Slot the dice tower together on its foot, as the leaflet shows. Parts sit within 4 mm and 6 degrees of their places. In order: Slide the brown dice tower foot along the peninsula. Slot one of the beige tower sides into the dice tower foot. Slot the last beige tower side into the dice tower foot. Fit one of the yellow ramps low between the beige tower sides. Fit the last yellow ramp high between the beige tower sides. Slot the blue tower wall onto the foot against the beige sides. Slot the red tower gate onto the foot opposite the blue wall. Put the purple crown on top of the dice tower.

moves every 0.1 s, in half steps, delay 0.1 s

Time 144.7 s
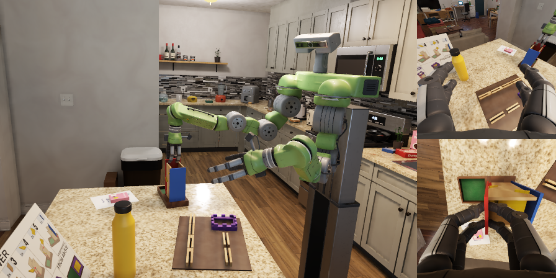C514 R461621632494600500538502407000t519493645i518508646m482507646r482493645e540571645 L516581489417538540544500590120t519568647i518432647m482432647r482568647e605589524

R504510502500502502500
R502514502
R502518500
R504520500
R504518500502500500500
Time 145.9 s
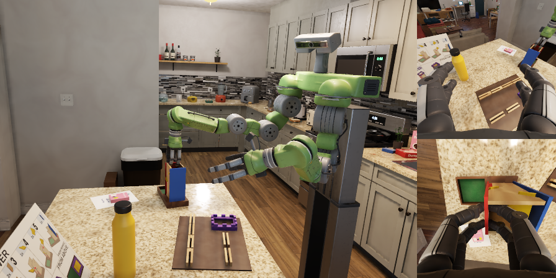C514 R461626631493600501537504407000t519493645i518508646m482507645r482493645e540574645 L516581489417538540544500590120t519568647i518432647m482432647r482568647e604589524

hold
hold
R502518502
R504522502
hold
Rt500532478m500457465r500543466
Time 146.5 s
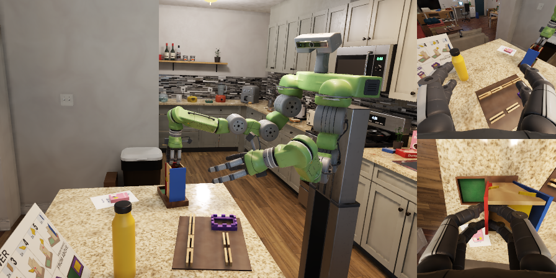C514 R461626631493600501537504407000t519493645i518508646m482507645r482492645e540574645 L517581489417538540544500590120t519568647i518432647m482432647r482568647e604589524

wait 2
R502514502
R502506502500500500500t500525485i500463475m500465476r500535477
Rt500509496i500486494m500486494r500513494
R502506502t500499500i500500501m500500501r500500501
R504506502t500499500i500501500m500501500r500499500
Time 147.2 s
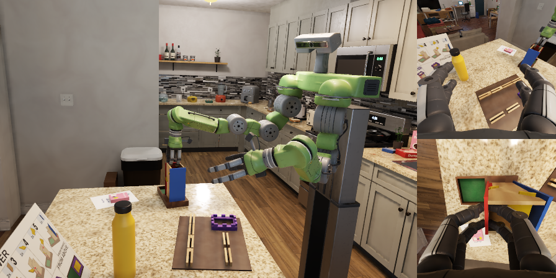C514 R461626631493600501537504407000t519493645i518508646m482508646r482492645e541574645 L516581489417538540544500590120t519568647i518432647m482432647r482568647e604589524

Rt500499500i500501500m500501500r500499500
Rt500499499i500501499m500502499r500499499
Rt500495499i500506499m500506499r500495499
Rt500491500i500509500m500509500r500491500
Rr500492501
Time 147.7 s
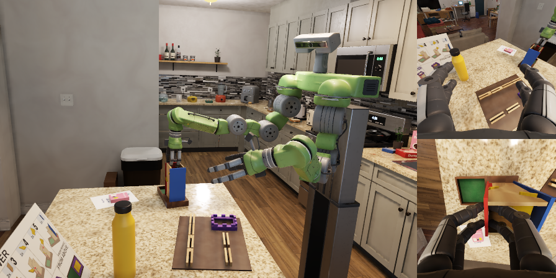C514 R461627631493600501537504407006t519489645i518511646m482511646r482489646e541575645 L516581489417538540544500590120t519568647i518432647m482432647r482568647e604589524

Rt500495501i500505501m500504501r500495501
R502494502t500499501 L502500506
R502476502 L493508522500498498500
R504458504 L483518544498496496500
R504454510496506498500i500499500 L472530569498496494500
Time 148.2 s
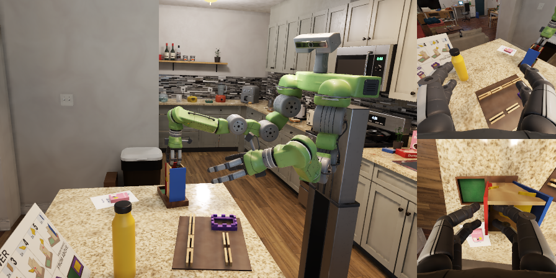C514 R461625631493600501537504407021t519482647i518519647m482518647r482482646e541574645 L515582490417538540543500590120t519568647i518432647m482432647r482568647e605590525

R503462520492512494500 L466536587496494492500
R503474534486522490500 L462542595496494490500
R503482544480532488500 L460542597496494492500
R503488550476538485500 L460544597496492492500
R503488550474540483500 L462544597496492490500
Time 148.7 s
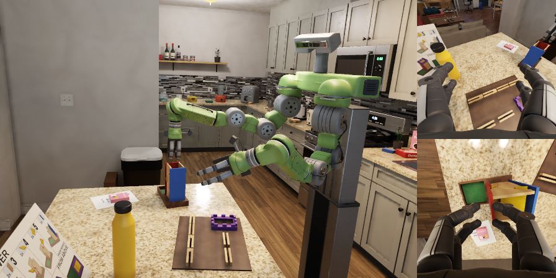C514 R461617637499600493523493403020t519482647i518518647m482518647r482482646e539565650 L506592511418546534538500592120t519568647i518432647m482432647r482568647e606597539

R503488548474542483500 L466546595496492490500
R503488546474544483500 L472552593496492492500
R505490544472544483500 L482558594498490492500
R505490542472542483500 L492560592498490492500
R505490540474542483500 L504566588498488494500
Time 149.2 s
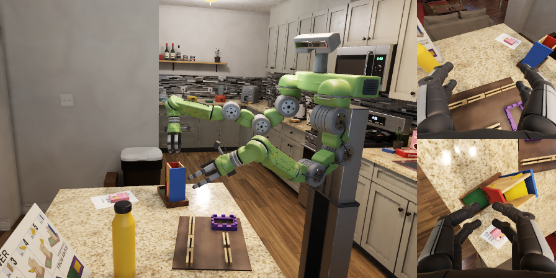C514 R461614649506594466478468408020t519482647i518518647m482518647r482482646e535560665 L497607538420554525529500596120t519568647i518432647m482432647r482568647e612605554

R505490538474542483500 L518572580498486494500
R505490536472542483500 L534576573498486496500
R505490536472542483500 L548576563498486496500
R507492536474542483500 L561578552500484498500
R507492534474542483500 L571576542500484500500
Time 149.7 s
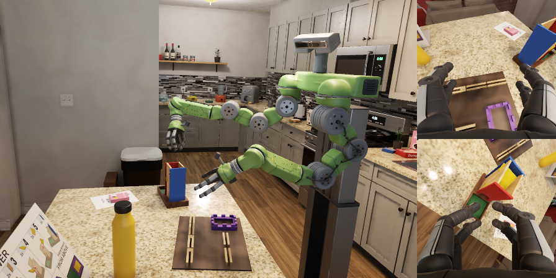C514 R462611658503583445444456430020t519482647i518518647m482518647r482482646e535560675 L502625556420558514518501598120t519568647i518432647m482432647r482568647e626609560

R507492534474542483500e507512522 L579574530500486500500e592518500
R505490532474542483500 L583570522500486500500
R505492532472542483500 L586566514502486502500
R505494534472542483500 L584562510502488502500
R505490534474544483500 L568546506500490502500
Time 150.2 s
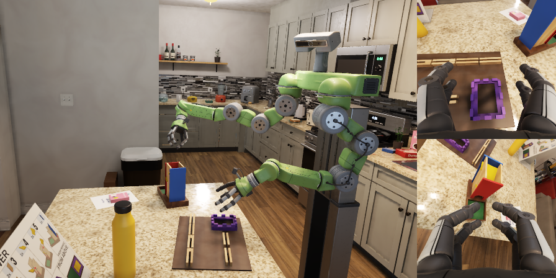C514 R462609667491568428417455468020t519482647i518518647m482518647r482482646e540564684 L522644564419558503504500600120t519568647i518432647m482432647r482568647e651611560

R507490534474544483500 L548532503500492502500
R507490534474542483500 L526516501
R505492536472542483500 L510508498
R505492536472542483500
R507490538474542483500
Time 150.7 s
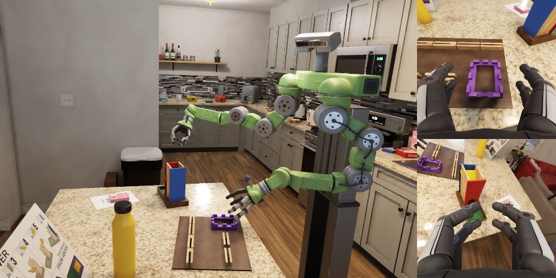C514 R462607676470553421407466513020t519482647i518518647m482518647r482482646e549570689 L533651565418557499499500600120t519568647i518432647m482432647r482568647e661609556

R507488540474542483500
R507488542474542483500
R507488542474542485500e522512503 Le500554500
R507488540476538485500
R505490534480532488500
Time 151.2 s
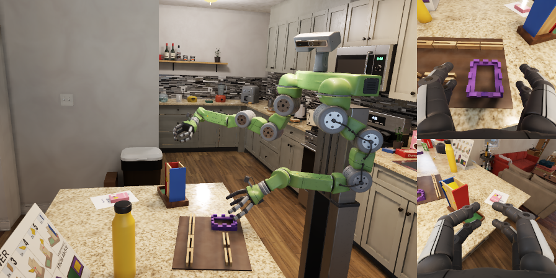C514 R463604688448541425416488553020t519482647i518518647m482518647r482482646e559575690 L533651565418557499499500600120t519568647i518432647m482432647r482568647e661612556

R503492524486522492500
R504494512
R504496504498504500500
hold
hold
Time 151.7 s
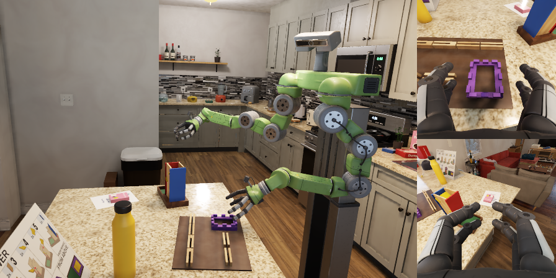C514 R463602694438537431426500567020t519482647i518518647m482518647r482482646e563576690 L533651565418557499499500600120t519568647i518432647m482432647r482568647e661616556

hold
hold
R504498496
R504498494 L504500496
R502498492 L504500494
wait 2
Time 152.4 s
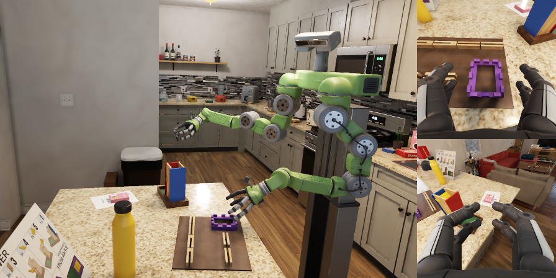C514 R463602693438537431426500567020t519482647i518518647m482518647r482482646e564576690 L533651564418557499499500600120t519568647i518432647m482432647r482568647e661616557

hold
L492514496
L482530496t500496500i500502500m500502500r500498500
L476542495t500494500i500504500m500504500r500496500
L474542497m500504500
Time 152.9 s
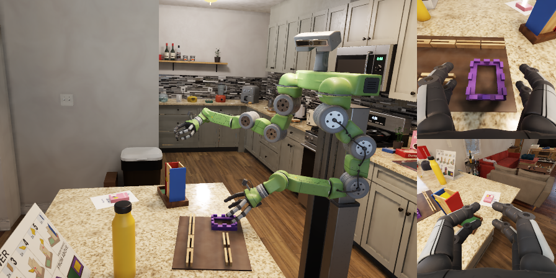C514 R463602693438537431426500567020t519482647i518518647m482518647r482482646e564576690 L530655564418557499499500600117t519566647i518433647m482433647r482567647e659617557

L476538497i500504500m500504500r500496500
L480534497t500502500i500501500m500501500r500499500
L486526498t500493502i500513502m500514502r500486502
L490518498t500501500i500501500m500501500r500499500
L496508498t500495501i500508501m500508501r500492501
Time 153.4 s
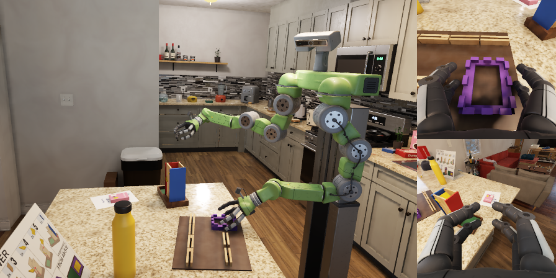C514 R463602693438537431426500567020t519482647i518518647m482518647r482482646e564576690 L524665563418557499499500600100t519559648i518443648m482444648r482557648e652621559

Lt500486500i500521500m500520500r500480500
Lt500501499i500497499m500496499r500504499
Lt500501498i500497498m500495498r500506498
Lt500502498i500495498
Li500500499m500497499
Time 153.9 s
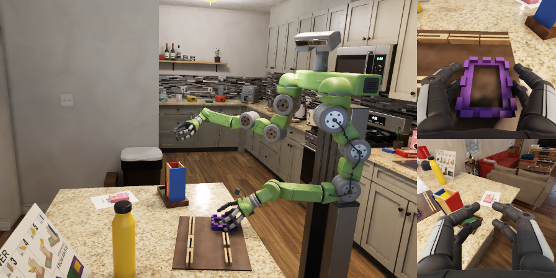C514 R463602693438537431426500567020t519482647i518518647m482518647r482482646e564576690 L524665563418557499499500600097t519557647i518445647m482443647r482558647e652621559

Lt500493500i500504500
Li500504500m500506501r500494501
Lt500483500i500523499m500526500r500475501
Lt500499500i500502500m500505500r500495500
Lm500497499r500502499
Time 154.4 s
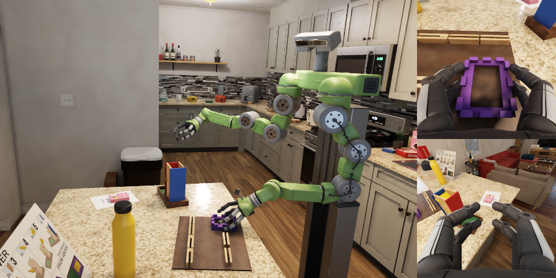C514 R463602693438537431426500567020t519482647i518518647m482518647r482482646e564576690 L524665563418557499499500600071t519544647i518458647m482448647r482553647e652621559

Lt500501501i500510499m500514500r500486500
Lt500484499i500533493m500534496r500466497
Lt500474497i500544488m500545492r500455493
Lt500506500i500484501m500502500r500496500
Li500469504m500502500r500496500
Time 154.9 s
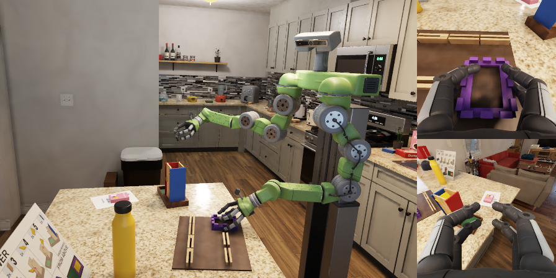C514 R463602693438537431426500567020t519482647i518518647m482518647r482482646e564576690 L524665563418557499499500600028t519530645i518486641m482449647r482553647e652621559

Lr500495500
Lm500505500r500494500
Lr500493500
Lm500507500r500493500
Lr500492500
Lm500508500r500492500
Lm500509500r500491500
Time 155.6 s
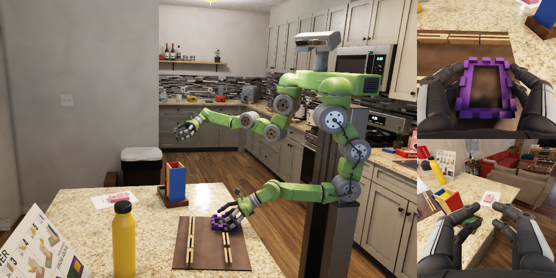C514 R463602693438537431426500567020t519482647i518518647m482518647r482482646e564576690 L524665563418557499499500600082t519549647i518451646m482447646r482552646e652621559

Lm500510500
Lr500490500
Lm500511500
L502496500r500489500
L502488500m500512500
L502474498m500513501r500488500
L504460498
L498444504500502500500m500514501r500487500
L490430512500510500500r500486500
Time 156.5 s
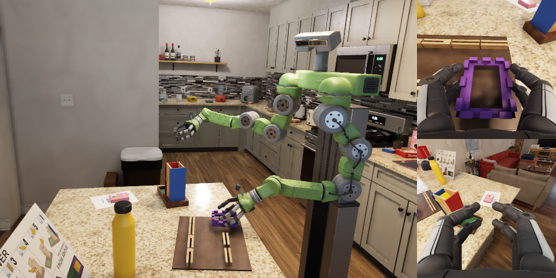C514 R463602693438537431426500567020t519482647i518518647m482518647r482482646e564576690 L524659564418557499499500600082t519549647i518451646m482447646r482552646e652620558

L481420522500520500500m500515500
L473414533502528500500r500485500
L465408541502532502500m500516500
L463406543500536502500r500484500
L461408545500536500500m500517500
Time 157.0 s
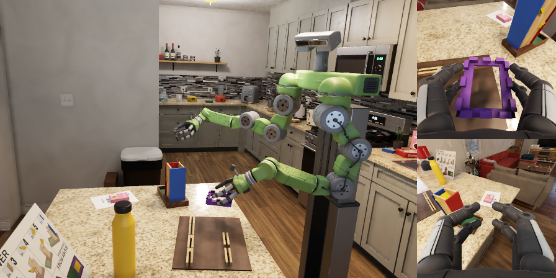C514 R463602693438537431426500567020t519482647i518518647m482518647r482482646e564576690 L517638572419557517520500598082t519549647i518451646m482448646r482552646e645619560

L457412547502538500500r500483500
L453420549502538500500m500518500
L447428553500538500500r500482500
L443438557500538500500m500519500
L437448558502538500500r500481500
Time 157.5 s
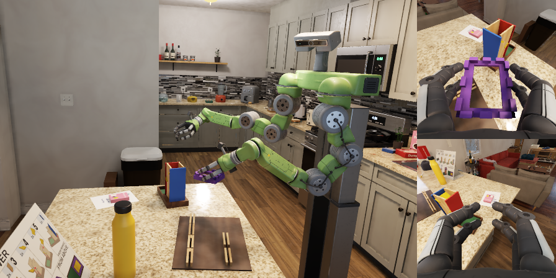C514 R463602693438537431426500567020t519482647i518518647m482518647r482482646e564576690 L504617587430557542552500586082t519549647i518451646m482448646r482552646e621617560

L430460560502538500500m500520500r500480500
L426468562500538500500
L422478564500536500500m500521499r500479500
L418488566500536500500
L416494568500536500500m500522499
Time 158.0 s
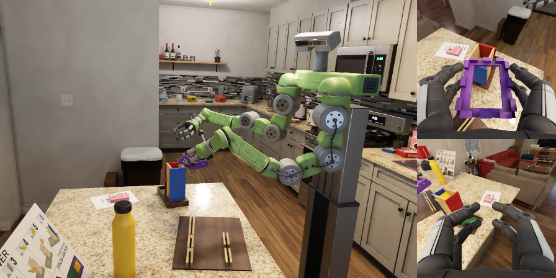C514 R463602693438537431426500567020t519482647i518518647m482518647r482482646e564576690 L485608604448557564577500563083t519549647i518451646m482448646r482552646e591607561

L416496566500536500500r500478499
L424498562500532500500m500522499r500477499
L437504550500526502500m500523499
L457516535500516502500r500476499
L482530516500508500500
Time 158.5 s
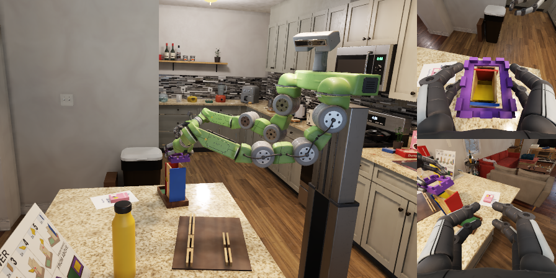C514 R462603693438537431426500567020t519482647i518518647m482518647r482482646e564576690 L466608620469557576593500538083t519549647i518451646m482448646r482552646e563590566

L498532504m500524498r500475499
R506496496
L504504496m500525498r500474499
hold
Lm500526498
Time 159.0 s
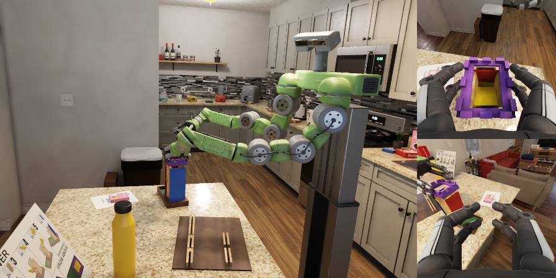C514 R463602693438537431426500567020t519482647i518518647m482518647r482482646e564576689 L464613622471557577593500536083t519549647i518451646m482448646r482552646e559588567

Lr500473498
Lr500472498
Lm500527498
Lr500471498
L504498498
Lm500528498
L502500502498500500500r500470498
